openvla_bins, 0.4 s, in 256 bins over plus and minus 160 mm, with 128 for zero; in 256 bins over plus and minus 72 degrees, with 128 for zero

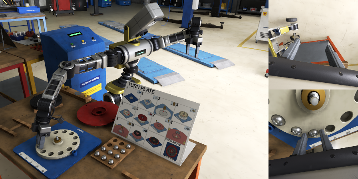R -462 265 1126, -24 93 29, 58 38 -72, 34. L 384 -236 1534, -1 89 45, 54 39 -75, 70. Base. Camera 793, 1 -89 -45

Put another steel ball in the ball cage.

136 108 118 128 128 127 80 128 128 128 128 128 128 163 128 128 128
